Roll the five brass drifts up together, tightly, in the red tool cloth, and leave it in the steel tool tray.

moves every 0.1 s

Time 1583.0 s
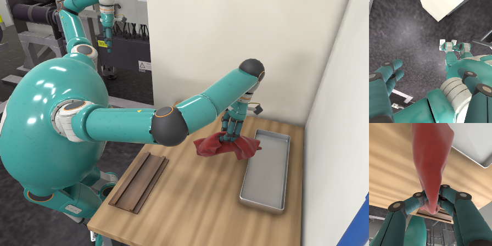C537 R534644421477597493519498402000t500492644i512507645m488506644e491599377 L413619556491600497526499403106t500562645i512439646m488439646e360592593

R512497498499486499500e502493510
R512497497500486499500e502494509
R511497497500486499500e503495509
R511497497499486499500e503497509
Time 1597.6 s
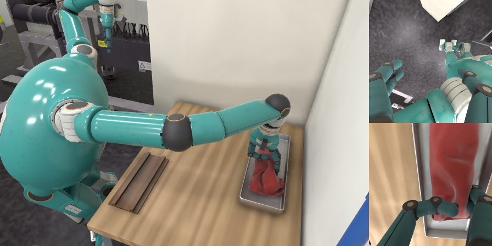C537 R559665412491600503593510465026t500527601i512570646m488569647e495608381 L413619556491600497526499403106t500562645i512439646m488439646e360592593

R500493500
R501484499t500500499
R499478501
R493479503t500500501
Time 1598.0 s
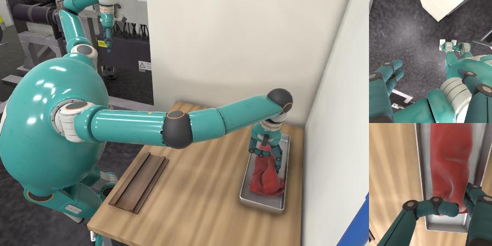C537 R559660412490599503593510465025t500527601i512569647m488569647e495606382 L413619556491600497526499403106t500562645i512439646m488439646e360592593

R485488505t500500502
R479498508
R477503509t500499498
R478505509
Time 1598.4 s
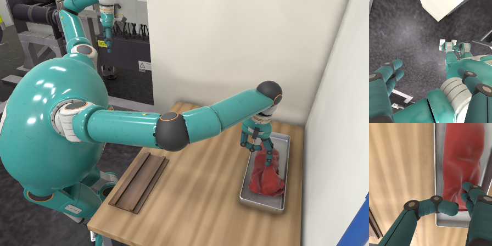C537 R551657415491600503593510466025t500527602i512569647m488569647e492603376 L413619556491600497526499403106t500562645i512439646m488439646e360592593

R486509506
R494512503t500499498
R498514500
R500513499t500499500
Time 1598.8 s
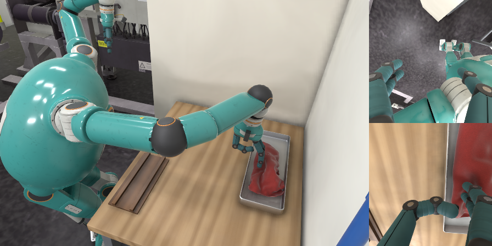C537 R547661417490599503593510465026t500526599i512569647m488569647e490605373 L413619556491600497526499403106t500562645i512439646m488439646e360592593

R504509498t500500501
R508505497t500501502
R510502496t500501502
R510501496
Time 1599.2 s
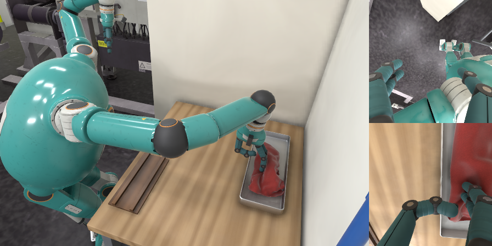C537 R550664416490599504593510465025t500526601i512568647m488569647e491606374 L413619556491600497526499403106t500562645i512439646m488439646e360592593

R510500496
R511500496t500500499
R511500496
R510500496
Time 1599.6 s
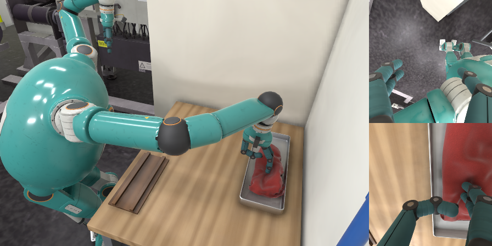C537 R554664414490599504593511465025t500526600i512568647m488569647e493607377 L413619556491600497526499403106t500562645i512439646m488439646e360592593

R510500496t500500501
R510500496
R510500496t500501502
R509501497
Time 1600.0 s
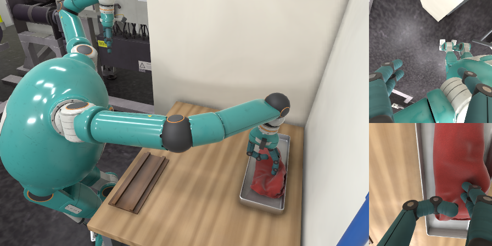C537 R559664412490599504593511466025t500526601i512568647m488569647e495608381 L413619556491600497526499403106t500562645i512439646m488439646e360592593

R505501498t500500498
Rt500499497
hold
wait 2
R500501500t500500501
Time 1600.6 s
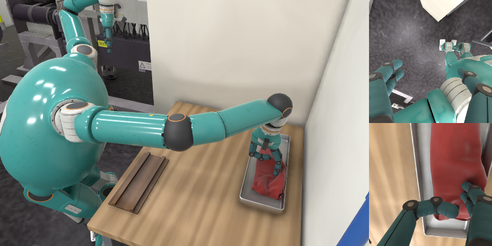C537 R560664412491599503593510466025t500526599i512568647m488568647e496608382 L413619556491600497526499403106t500562645i512439646m488439646e360592593

R498502500
R498502501t500500502
R499502500t500501502
R498502501t500501502
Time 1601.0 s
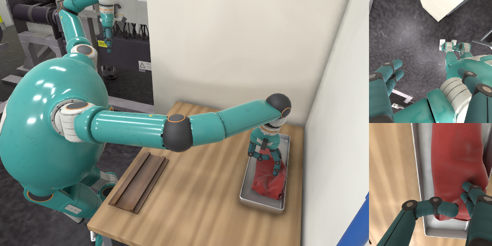C537 R559665412491600503593510465025t500527601i512569647m488569647e495608381 L413619556491600497526499403106t500562645i512439646m488439646e360592593

R494502502t500501502
R491502503
R490501504t500499498
R490501505
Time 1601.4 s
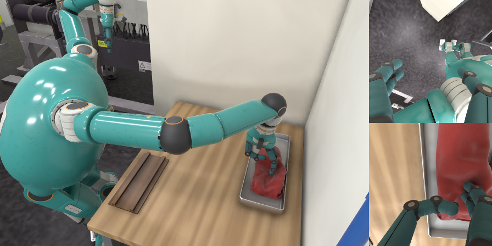C537 R557665413491600503593510465025t500527603i512571646m488569647e494608378 L413619556491600497526499403106t500562645i512439646m488439646e360592593

R489502504t500499498
R489502504
R490501504
R490502504t500500501
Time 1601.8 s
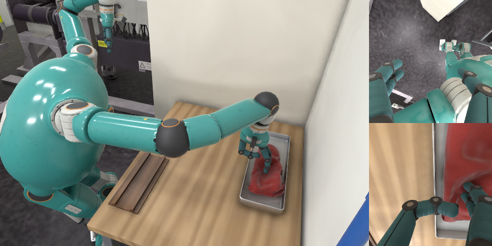C537 R552665415491600503593509465027t500526600i512571646m488569647e492607375 L413619556491600497526499403106t500562645i512439646m488439646e360592593

R489502504
R489502504i500498501
R490502505
R493501503
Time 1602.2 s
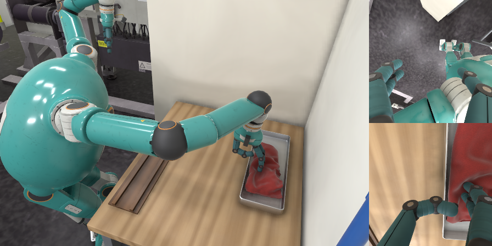C537 R547665417491600503593509465027t500526601i512571646m488570647e490607372 L413619556491600497526499403106t500562645i512439646m488439646e360592593

Rt500500499m500499500
hold
hold
hold
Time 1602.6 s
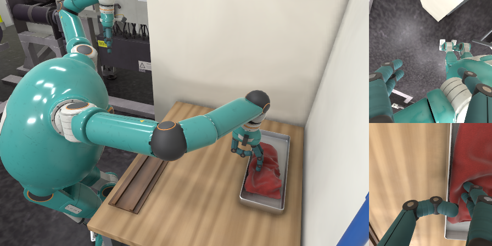C537 R546665417491600503593509465027t500526600i512571646m488570646e490607372 L413619556491600497526499403106t500562645i512439646m488439646e360592593

hold
hold
hold
hold
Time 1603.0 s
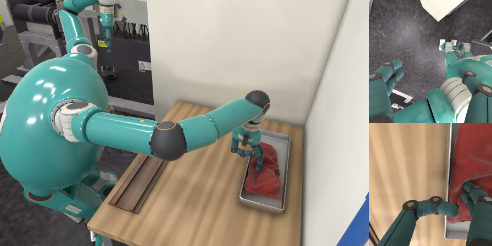C537 R546665417491600503593510465027t500526600i512571646m488570646e490607372 L413619556491600497526499403106t500562645i512439646m488439646e360592593

R501494500
R502486500
R504479500
R506478498
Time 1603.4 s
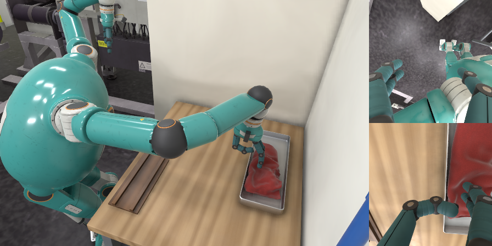C537 R547660417490599504593510465026t500526600i512570647m488569646e490605373 L413619556491600497526499403106t500562645i512439646m488439646e360592593

R512482495
R518487492
R522490491
R522492491t500500501
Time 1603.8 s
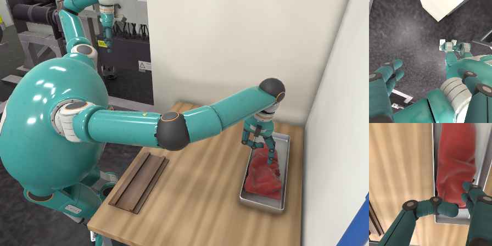C537 R554653414490599504593511465026t500526600i512570647m488569646e493604379 L413619556491600497526499403106t500562645i512439646m488439646e360592593

R518494492
R513496494t500501502
R508498496
hold
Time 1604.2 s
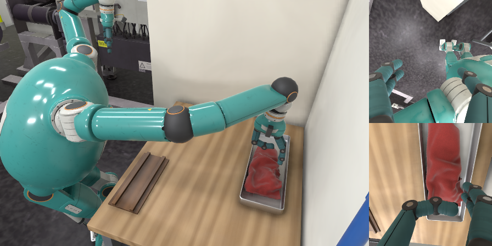C537 R560651411490599504593511465025t500527602i512570647m488569646e496604385 L413619556491600497526499403106t500562645i512439646m488439646e360592593

Rt500501502
Rt500500501
R500500500500501500500t500489517i500496500m500495500
R501500500500504499500t500450540i500488500m500488500
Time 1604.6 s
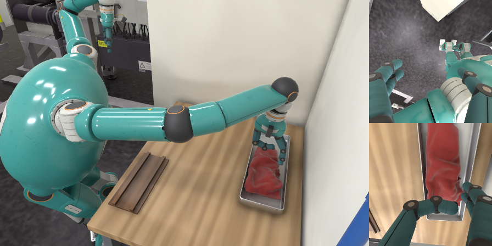C537 R561651411490599504593510465025t500526606i512569647m488568647e496604385 L413619556491600497526499403106t500562645i512439646m488439646e360592593

R502500499500508498500t500442539m500488500
R503501498501513498500i500489500m500488500
R505501497501516497500t500456508i500489500m500488500
R505501497500517497500t500471502i500489500m500488500
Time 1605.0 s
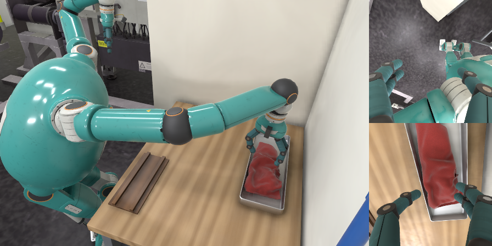C537 R562652410495600506586508449069t500468646i512555647m488553647e495604383 L413619556491600497526499403106t500562645i512439646m488439646e360592593

R505501498500517497500t500483500i500489500m500488500
R504501497500517497500t500499499i500489500m500488500
R504501497501517496500t500509499i500489500m500488500
R504501498501517496500t500511500i500488500m500488500
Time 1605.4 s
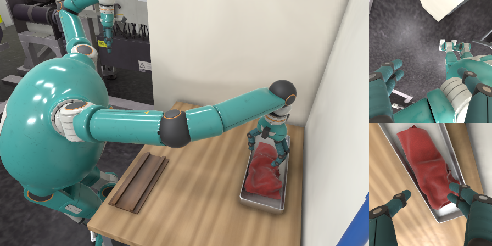C537 R564652409501600507570504428069t500454646i512542647m488539647e494604380 L413619556491600497526499403106t500562645i512439646m488439646e360592593

R505501497500517497500t500509500i500489500m500495500
R505501498500517497500t500510500i500495500m500495500
R504501498500517497500t500505500i500496500e496497495
R504501497500517497500t500505500e497496496
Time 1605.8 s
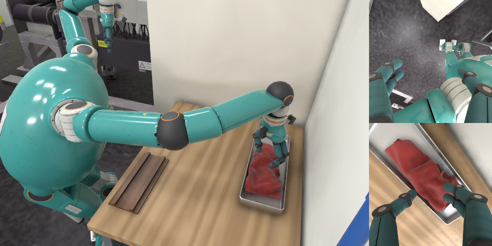C537 R566652408507600506551501414052t500464646i512533647m488533647e492603378 L413619556491600497526499403106t500562645i512439646m488439646e360592593

R505500497501517497500t500503499i500495499m500497499e498497497
R505501498501517496500t500501500i500499500m500499500
R504502498500517496500t500501500
R504501498500517497500i500501500
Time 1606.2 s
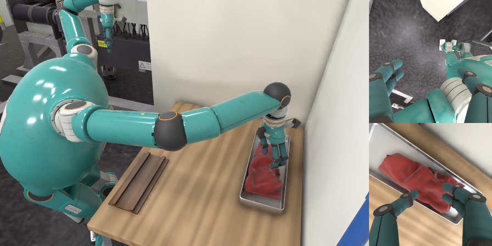C537 R568653407514599503524500403046t500467646i512530647m488531646e491602376 L413619556491600497526499403106t500562645i512439646m488439646e360592593

R505501498500517497500
R505501498500517497500
R505502498500517497500
R505503498500515497500
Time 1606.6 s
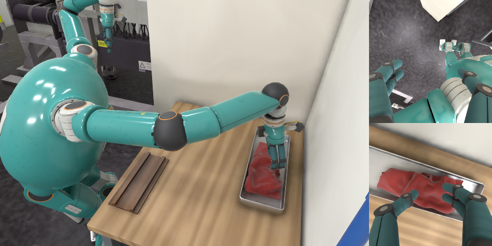C537 R571653406519598500501500400046t500468646i512531647m488531647e491602376 L413619556491600497526499403106t500562645i512439646m488439646e360592593

R504505498500512498500
R504507498500510499500
R504508499500509500500
R503507499500507500500
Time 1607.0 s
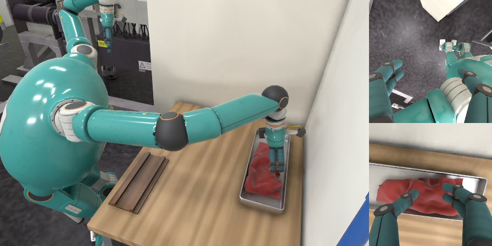C537 R573656405520598496480500402046t500468646i512531647m488531647e492603377 L413619556491600497526499403106t500562645i512439646m488439646e360592593

R503507499500507500500
R503507498500507500500
R503507499500507500500
R503506499500507500500
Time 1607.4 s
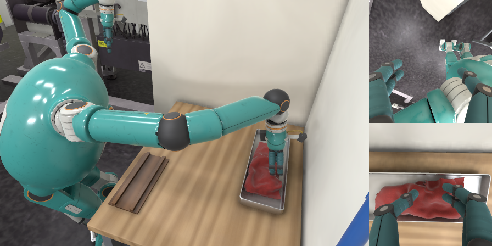C537 R574659405520598494470500405046t500468646i512531647m488531647e493605379 L413619556491600497526499403106t500562645i512439646m488439646e360592593

R503506499500506500500
hold
hold
hold
hold
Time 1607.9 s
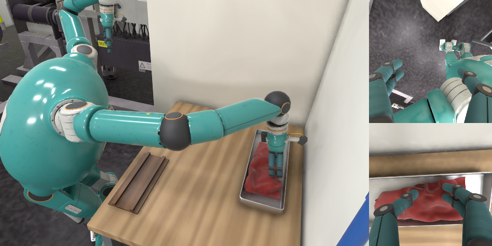C537 R575661404519598493465500406046t500468646i512531647m488531647e494605380 L413619556491600497526499403106t500562645i512439646m488439646e360592593

R498503502499495501500
R495507503498490501500
R495509502497491501500
R496509501498493501500
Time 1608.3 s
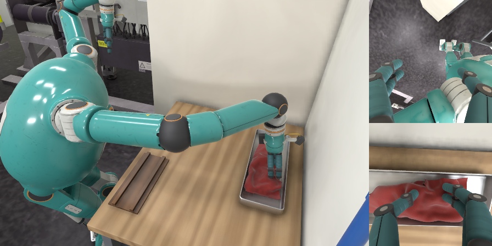C537 R573663405519598492475497403046t500468646i512531647m488531647e494606379 L413619556491600497526499403106t500562645i512439646m488439646e360592593

R498509502
R500507501
hold
hold
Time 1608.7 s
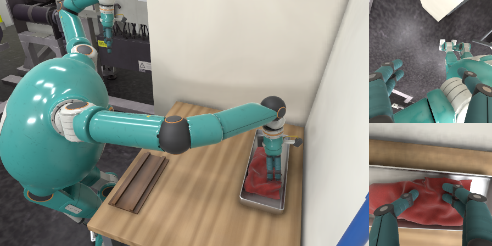C537 R573666405519598492478496403046t500468646i512531647m488531647e494607378 L413619556491600497526499403106t500562645i512439646m488439646e360591593

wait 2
R500502500
R500503500
R499504500
hold
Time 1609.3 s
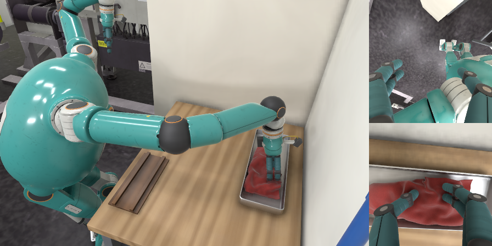C537 R572666406519598492478496403046t500468646i512531647m488531646e494607378 L413619556491600497526499403106t500562645i512439646m488439646e360591593

R499503500
R496503502m500500501
R493503503
R491502504
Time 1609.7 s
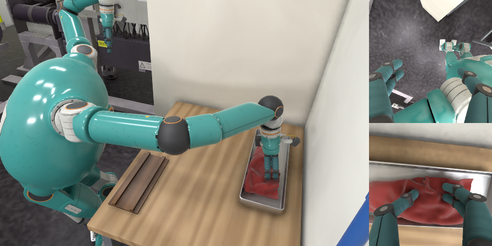C537 R571666406519598492478496403046t500468646i512531647m488532647e493607377 L413619556491600497526499403106t500562645i512439646m488439646e360592593

R490502504
R490502504
R490502504
R491502504m500499500
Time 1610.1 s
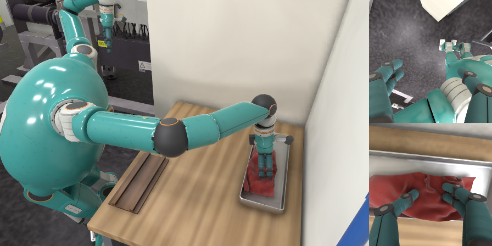C537 R567666408519598492478496403046t500468646i512531647m488532647e491606374 L413619556491600497526499403106t500562645i512439646m488439646e360592593

R492502503
hold
hold
hold
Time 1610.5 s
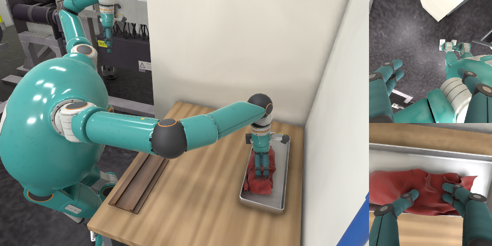C537 R564666409519598492478496402046t500468646i512531647m488531647e490605373 L413619556491600497526499403106t500562645i512439646m488439646e360592593

hold
Rm500499500
hold
hold
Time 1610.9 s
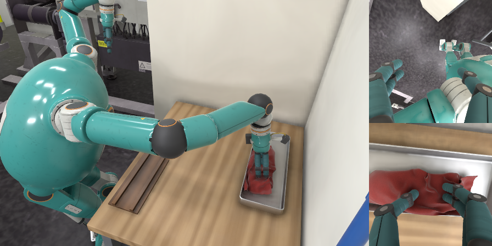C537 R564666409519598492478496402046t500468646i512531647m488531647e490605373 L413619556491600497526499403106t500562645i512439646m488439646e360592593

hold
Rt500499500m500499500
hold
R500498500
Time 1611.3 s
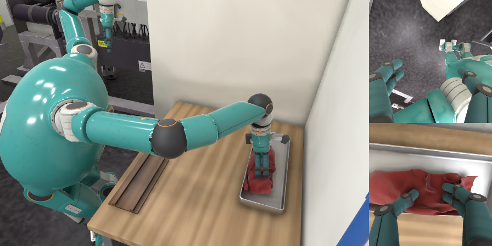C537 R564666409519598492478496402046t500468646i512531647m488531647e490605373 L413619556491600497526499403106t500562645i512439646m488439646e360592593

R500492500
R501484501
R502477501
R503475503
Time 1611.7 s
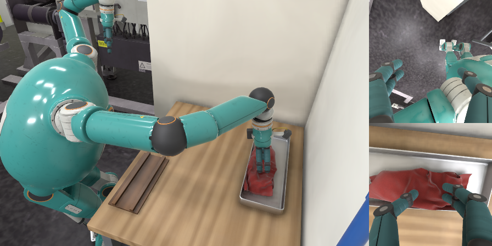C537 R565659409519598492478496402046t500467646i512531647m488530647e490603373 L413619556491600497526499403106t500562645i512439646m488439646e360592593

R504475505
R504477506m500501500
R504482505
R503488503
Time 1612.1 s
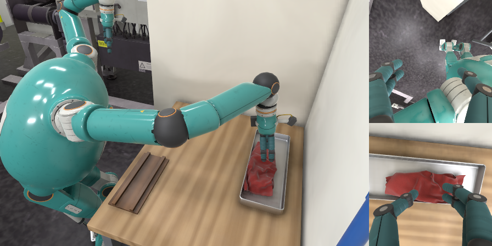C537 R567649411519598492478496403046t500467646i512531647m488531647e492600377 L413619556491600497526499403106t500562645i512439646m488439646e360592593

R501495501
hold
hold
hold
Ri500492502
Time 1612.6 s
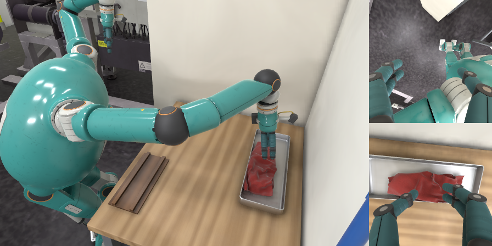C537 R567648412519598492478496403047t500467646i512531647m488531647e492600378 L413619556491600497526499403106t500562645i512439646m488439646e360592593

Ri500483496
hold
Ri500484495
Ri500484494
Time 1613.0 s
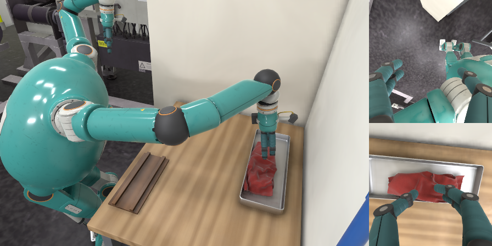C537 R567648412519598492478496403038t500467646i512513643m488531647e492600378 L413619556491600497526499403106t500562645i512439646m488439646e360592593

Ri500485493
Ri500485492
Ri500486491
Ri500487491
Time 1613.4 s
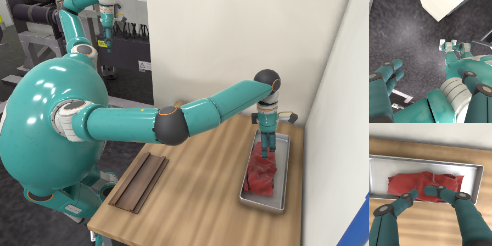C537 R567648412519598492478496403029t500467646i512495634m488531647e492600378 L413619556491600497526499403106t500562645i512439646m488439646e360592593

Ri500487490
Ri500488489
Ri500489489
R501501499i500492491
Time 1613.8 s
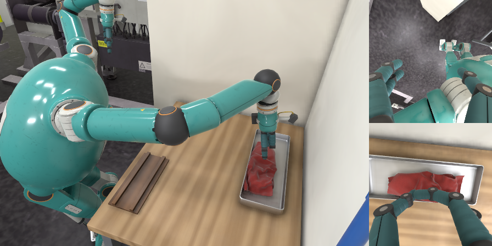C537 R567648412519598492478496403022t500467646i512481621m488531647e492600378 L413619556491600497526499403106t500562645i512439646m488439646e360592593

R505504496i500495492
R511508492i500498494
R516511487i500499494
R518513485i500499495
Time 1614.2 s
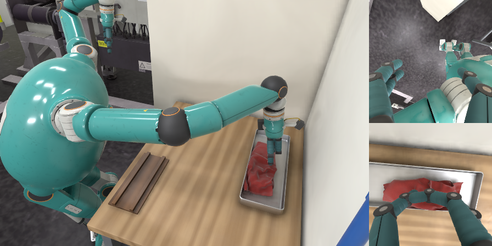C537 R572652407518598492478496403020t500468646i512478613m488531647e493602380 L413619556491600497526499403106t500562645i512439646m488439646e360592593

R518513486i500500495
R517514486i500500495
R514515489t500501500i500500495
R509516493i500500495
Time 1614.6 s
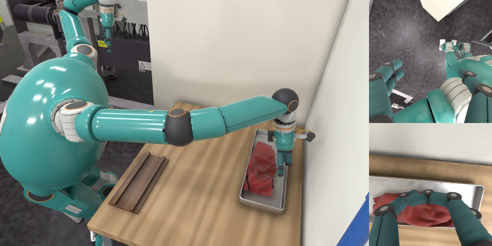C537 R578658402518598492478496403020t500467645i512477608m488531647e496606384 L413619556491600497526499403106t500562645i512439646m488439646e360592593

R505514496i500500495
R502512498i500500495
R500507500i500501495
Ri500501495
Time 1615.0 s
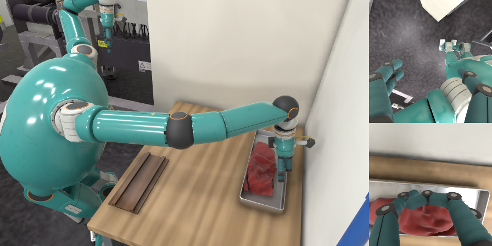C537 R580663401519598492478496403019t500468645i512478601m488531647e497609385 L413619556491600497526499403106t500562645i512439646m488439646e360592593

Ri500501496
hold
R500501500
R500504500i500500499
R500508500
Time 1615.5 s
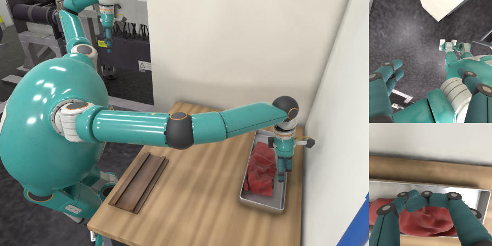C537 R580663401519598492478496403020t500468645i512478598m488531647e497609384 L413619556491600497526499403106t500562645i512439646m488439646e360592593

R500511500
R499511500
R499510500
R500509500
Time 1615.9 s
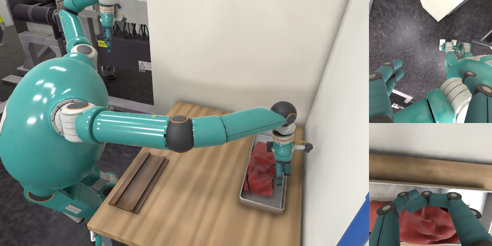C537 R579668401519598492478496403020t500468645i512478597m488531647e497611383 L413619556491600497526499403106t500562645i512439646m488439646e360592593

R500506500
hold
hold
hold
R499500500
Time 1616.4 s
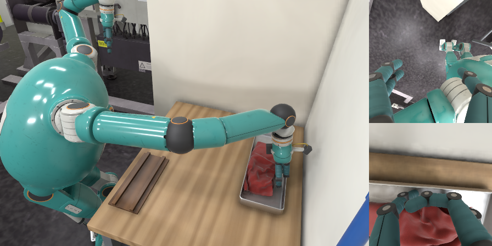C537 R579670401519598492478496403020t500468645i512478597m488531647e497612383 L413619556491600497526499403106t500562645i512439646m488439646e360592593

R497500501
R496500502
R496500502
R496500502
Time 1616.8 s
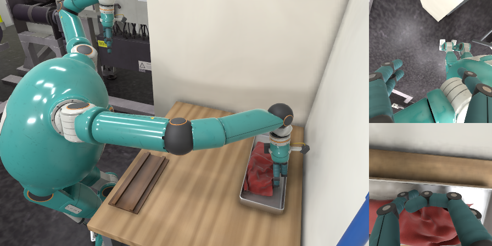C537 R577670402519598492478496403020t500468645i512478597m488531647e496611382 L413619556491600497526499403106t500562645i512439646m488439646e360592593

R496500502
R496500501
R496500501
R496500502
